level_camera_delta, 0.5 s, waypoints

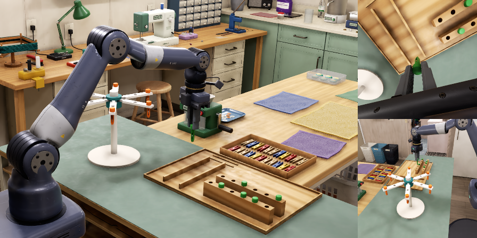R 72 645 1686, 0 100 0, 55 0 -83, 18. Base. Camera 869, 1 35 94, 100 -4 0

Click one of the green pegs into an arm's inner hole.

R329404570500468501496 B500500500
